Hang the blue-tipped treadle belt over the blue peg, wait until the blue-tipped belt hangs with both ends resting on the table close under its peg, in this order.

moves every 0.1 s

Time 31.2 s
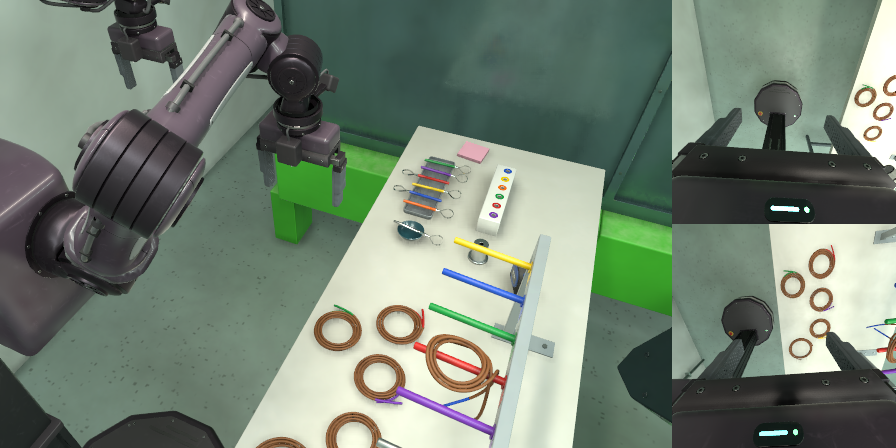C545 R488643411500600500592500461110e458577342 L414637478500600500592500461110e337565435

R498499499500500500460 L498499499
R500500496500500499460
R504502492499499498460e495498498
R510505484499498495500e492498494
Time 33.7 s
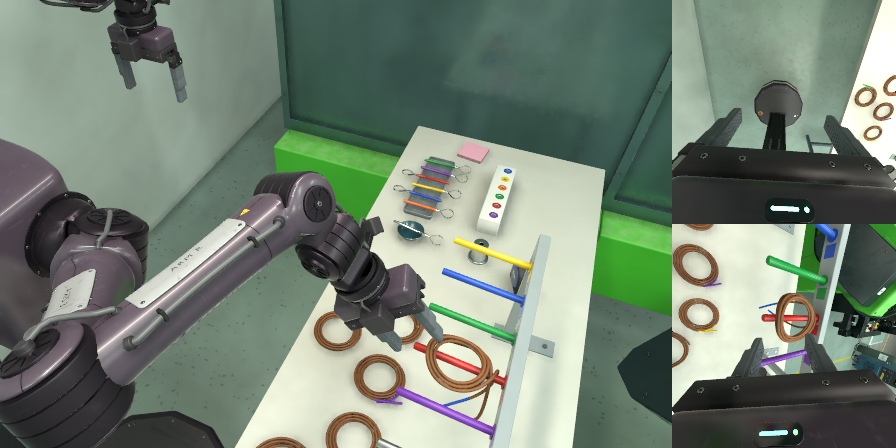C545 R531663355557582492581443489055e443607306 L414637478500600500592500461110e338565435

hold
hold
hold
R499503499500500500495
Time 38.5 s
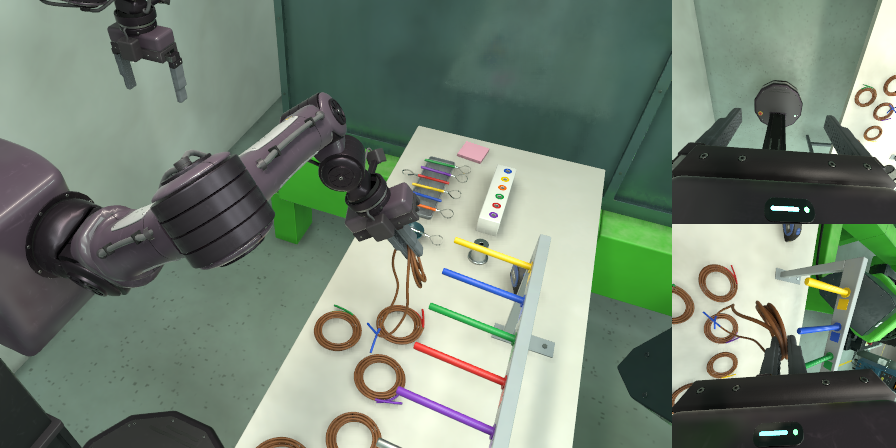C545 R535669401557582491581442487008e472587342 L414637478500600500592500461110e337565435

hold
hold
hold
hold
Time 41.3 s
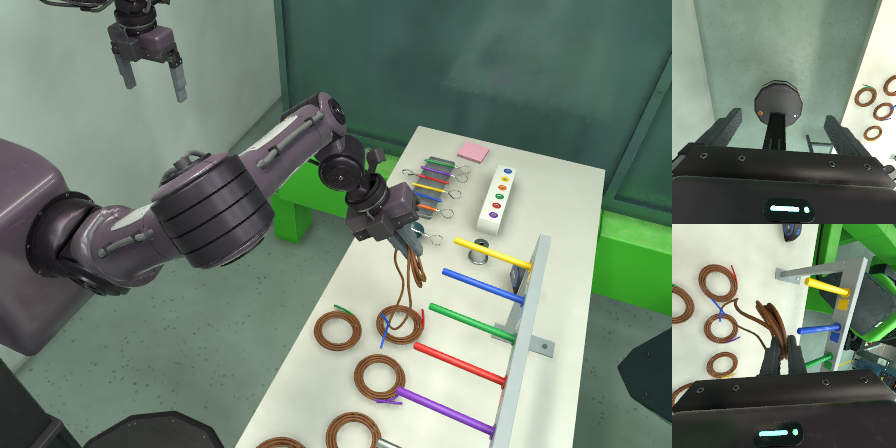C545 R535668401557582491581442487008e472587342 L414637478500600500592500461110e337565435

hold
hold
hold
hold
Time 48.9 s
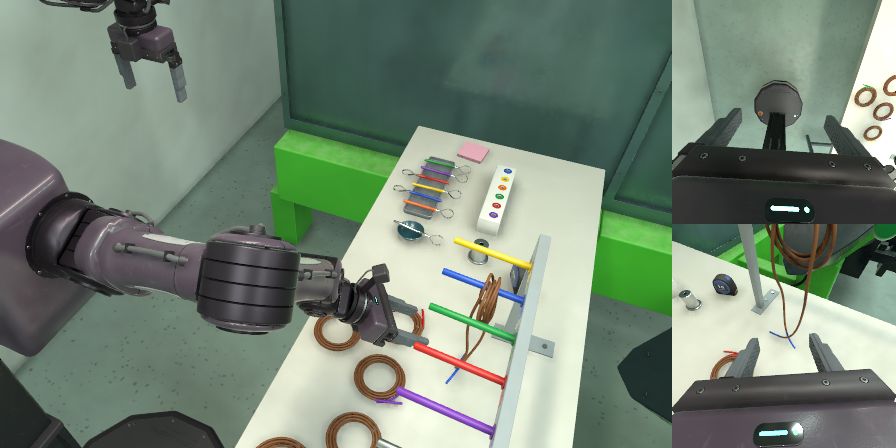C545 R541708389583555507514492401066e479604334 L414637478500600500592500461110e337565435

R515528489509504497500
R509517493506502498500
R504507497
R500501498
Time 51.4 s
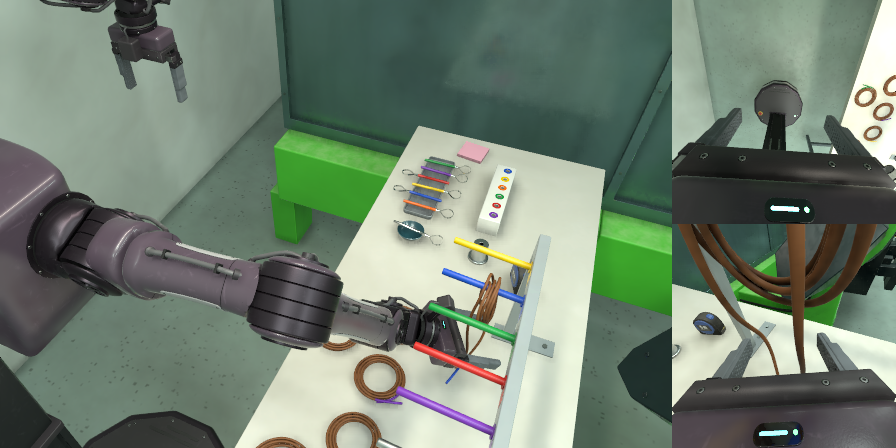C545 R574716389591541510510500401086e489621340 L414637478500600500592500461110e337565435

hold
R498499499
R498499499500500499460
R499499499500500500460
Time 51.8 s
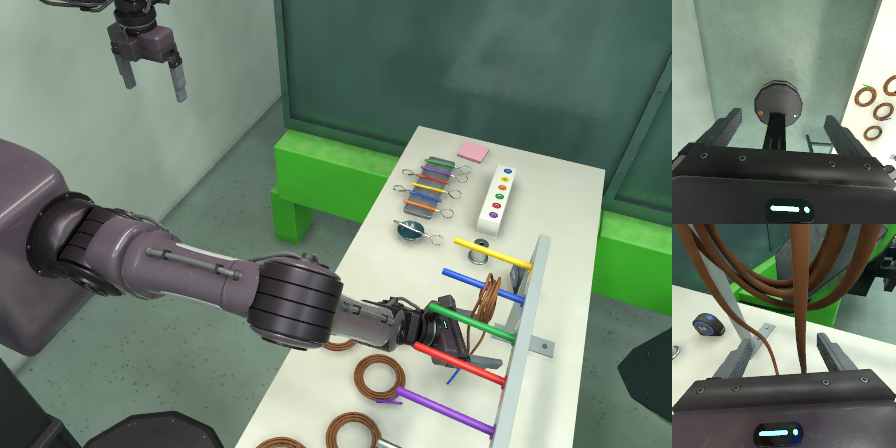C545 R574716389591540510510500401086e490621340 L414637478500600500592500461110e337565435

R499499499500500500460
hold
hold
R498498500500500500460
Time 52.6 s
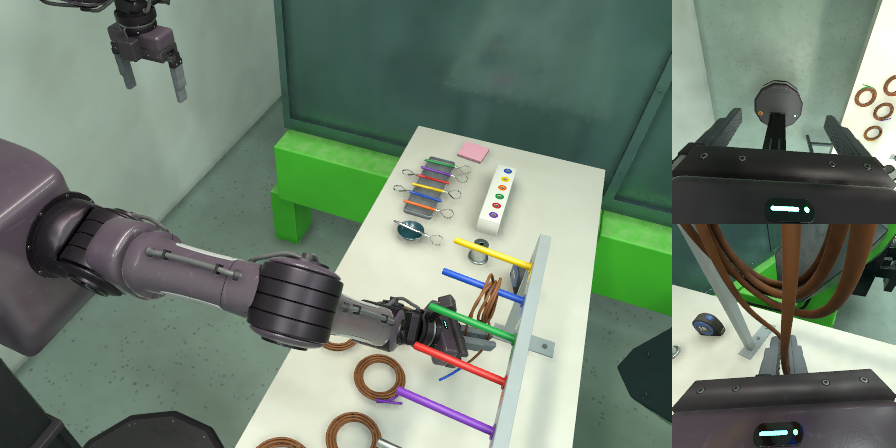C545 R575716389591541510510500401005e489621340 L414637478500600500592500461110e337565435

hold
hold
hold
hold
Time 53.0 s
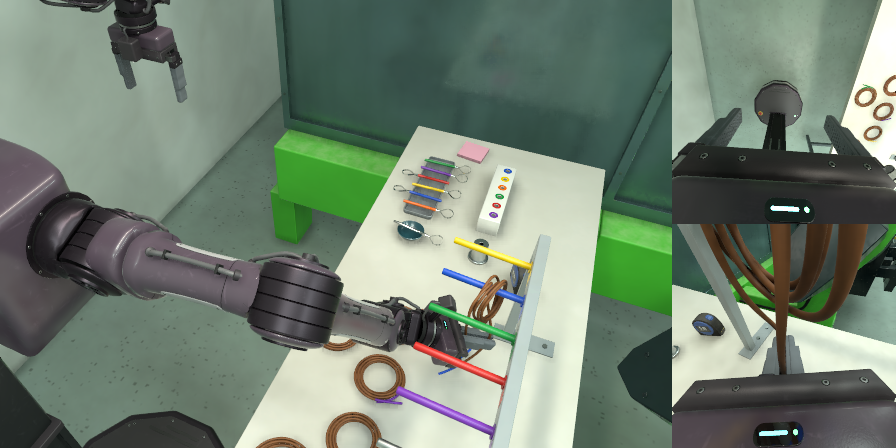C545 R575716389591541510511500401004e489621340 L414637478500600500592500461110e337565435

R499502500
R499506500
R498512500
R498515500501499500500
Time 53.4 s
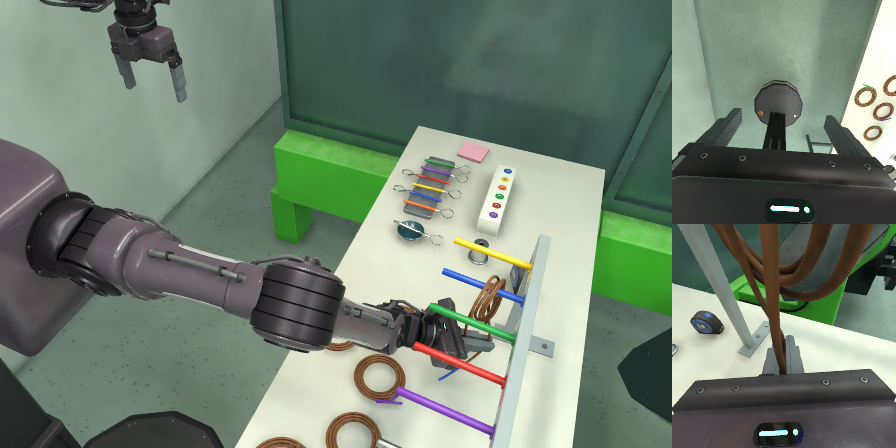C545 R575719389591541510511500401004e490624341 L414637478500600500592500461110e337565435

R499512499
R498508499
hold
R498500500
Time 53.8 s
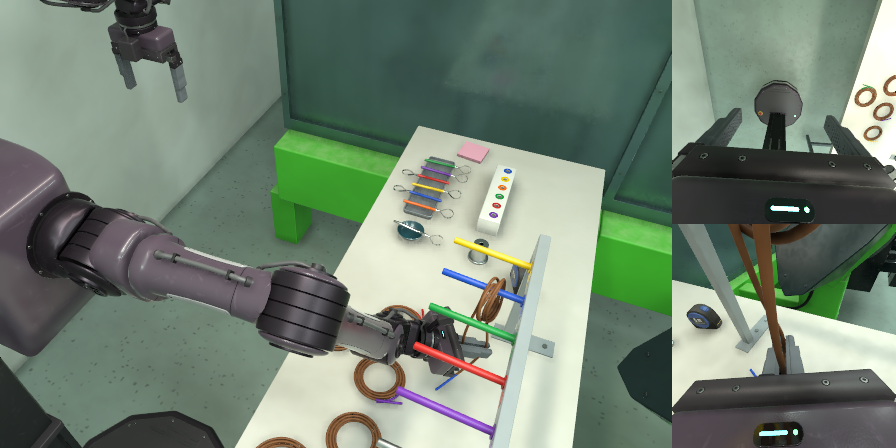C545 R575723389591541511511501401004e491627342 L414637478500600500592500461110e337565435

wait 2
R499499499500500500540
R499499499500500500540
R498499499500500500540
R498499500500500499540
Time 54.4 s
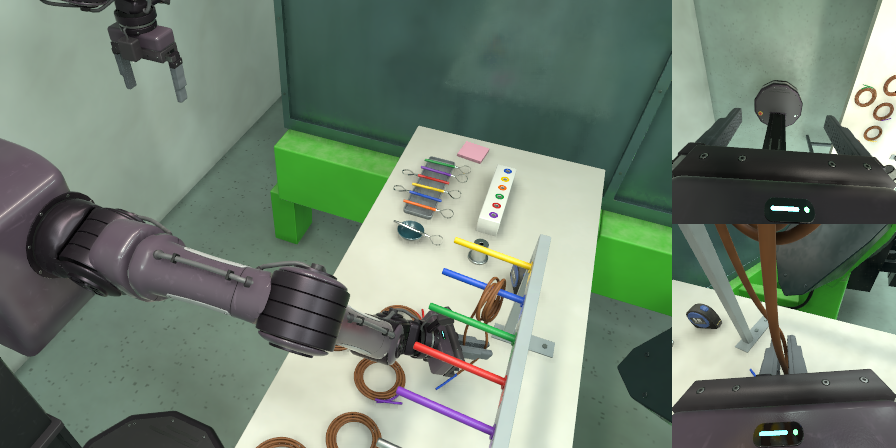C545 R574724389591541511511501401016e491627342 L414637478500600500592500461110e337565435

R499498500500500499540
R499498499500500500540
R499498499500500500533
hold
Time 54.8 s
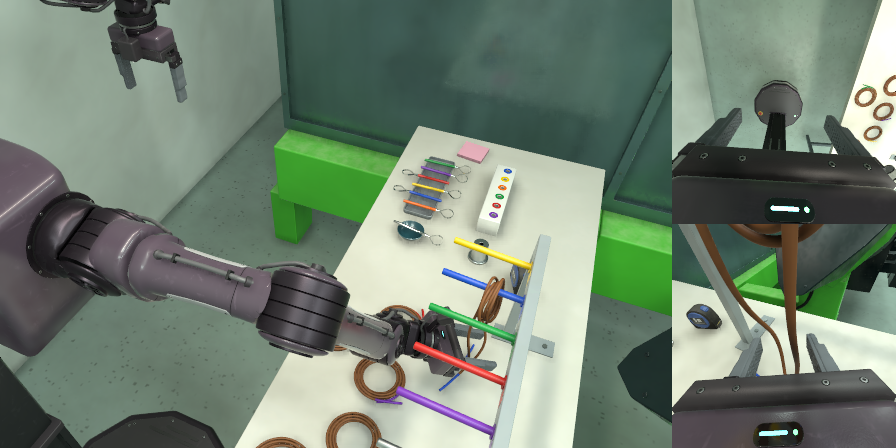C545 R575723389591540511511500401065e491627342 L414637478500600500592500461110e337565435

hold
hold
hold
R493498499500500501500
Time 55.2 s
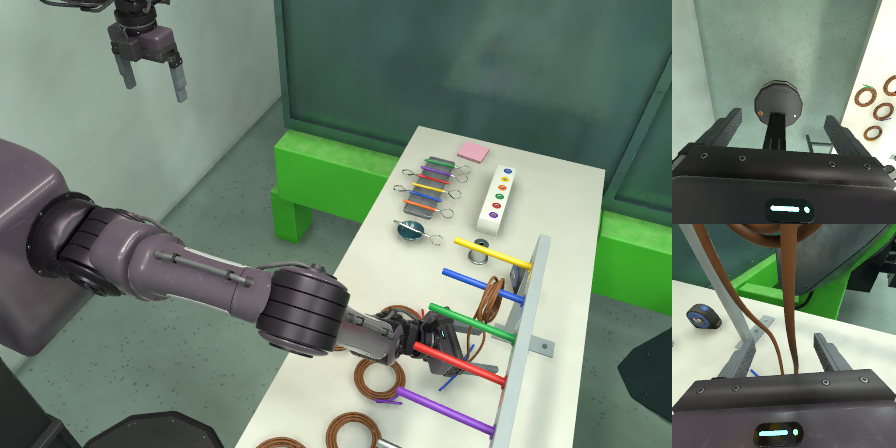C545 R575724389591540511511500401077e491628342 L414637478500600500592500461110e337565435

R486497498
R475496497499500502500
R463495496499500505500
R456493495499501506500e494475499
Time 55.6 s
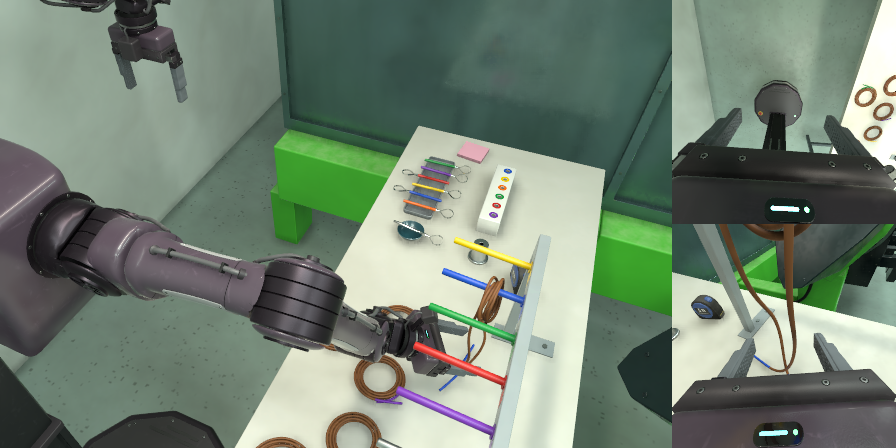C545 R564722388589545510511500401077e490621341 L414637478500600500592500461110e337565435

R453492495499500507500e492473498
R452491494499500509500
R453491494499500510500
R461492495499500509500
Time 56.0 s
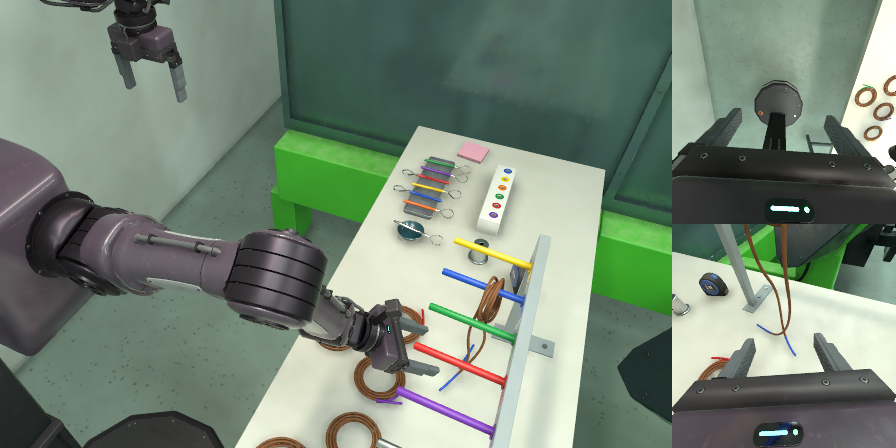C545 R544719385582556509511500401077e484609339 L414637478500600500592500461110e337565435

R473494497499500507500
R485497498
R495499499500501501500
hold
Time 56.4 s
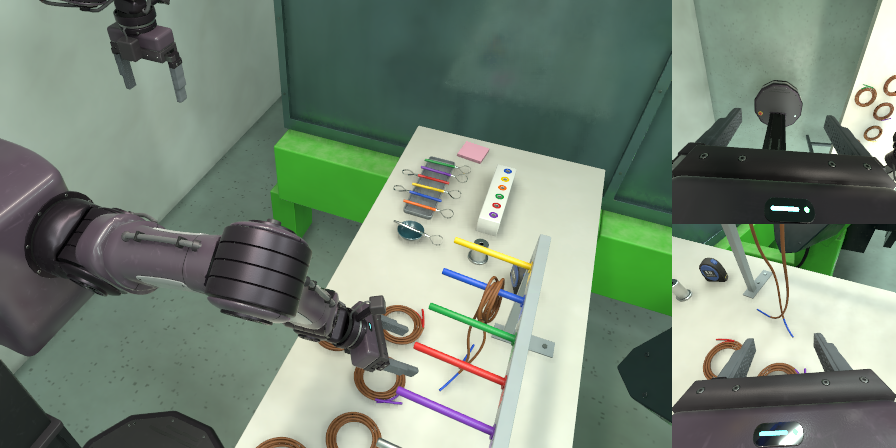C545 R536717385579561508511499401077e482605337 L414637478500600500592500461110e338565435

hold
hold
hold
hold
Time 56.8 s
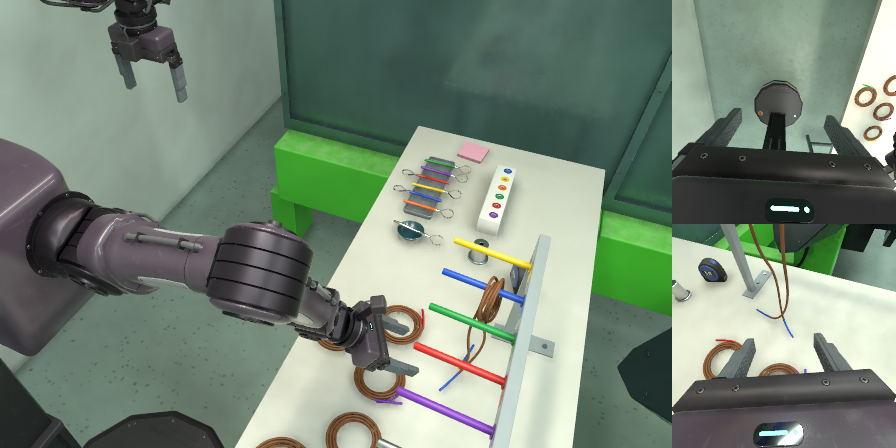C545 R536718385579561508510499401077e482605337 L414637478500600500592500461110e337565435

hold
hold
hold
hold
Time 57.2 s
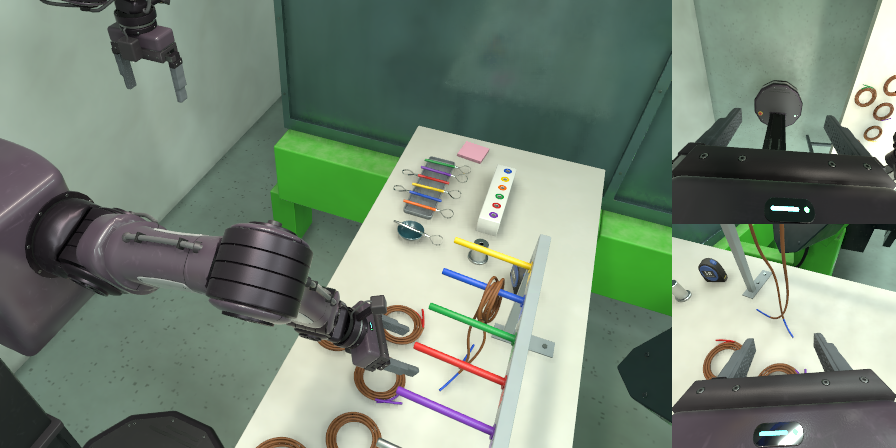C545 R536718385579561508510499401077e482605337 L414637478500600500592500461110e337565435

hold
hold
hold
hold
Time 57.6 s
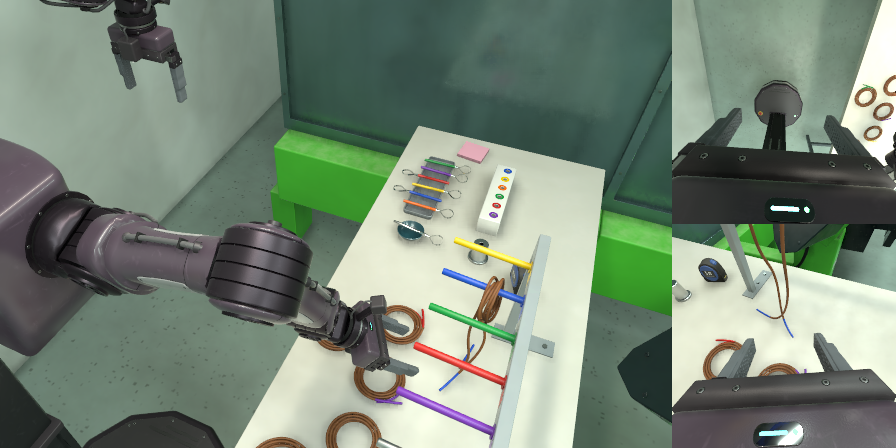C545 R536717385579561508510500401077e482605337 L414637478500600500592500461110e337565435

hold
hold
hold
hold
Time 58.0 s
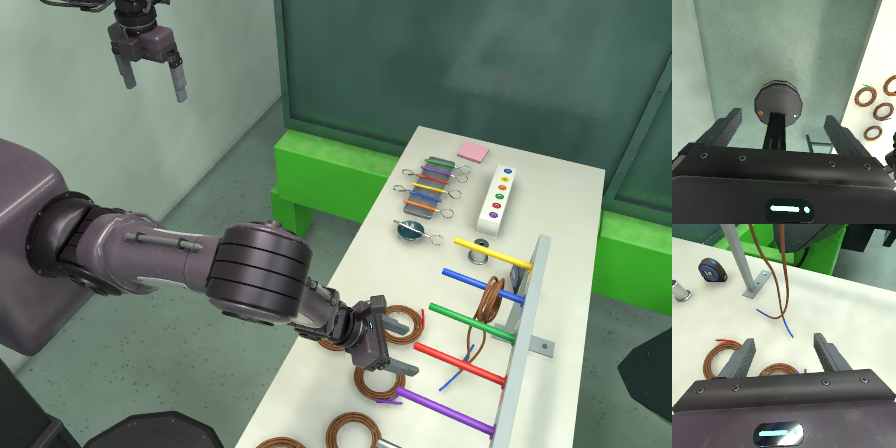C545 R536718385579561508510500401077e482605337 L414637478500600500592500461110e337565435

hold
hold
hold
hold
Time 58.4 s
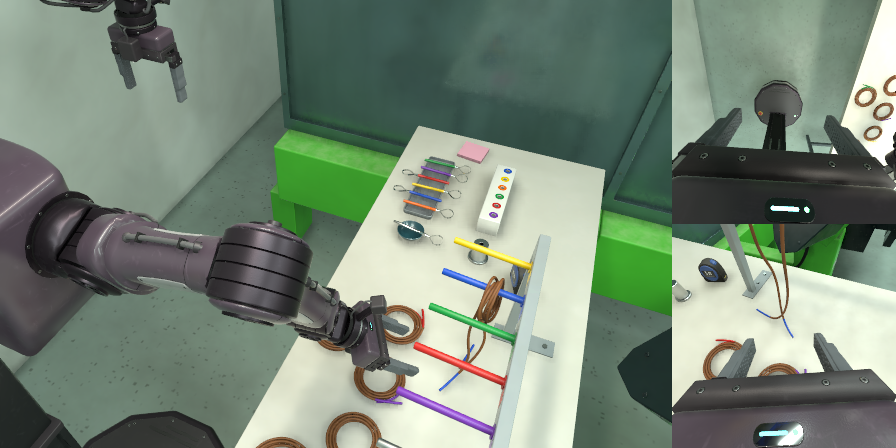C545 R536718385579561508510500401077e482605337 L414637478500600500592500461110e337565435

hold
hold
hold
hold
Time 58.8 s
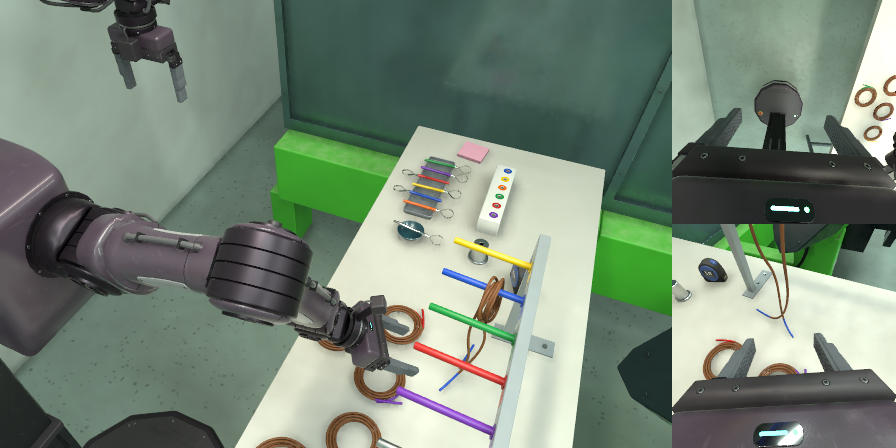C545 R536718385579561508510500401077e482605337 L414637478500600500592500461110e337565435

hold
hold
hold
hold
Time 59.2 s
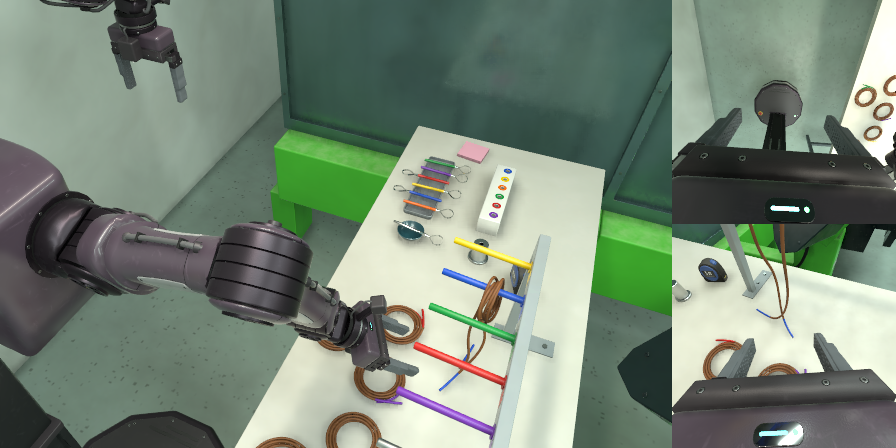C545 R536718385579561508510500401077e482605337 L414637478500600500592500461110e337565435

done
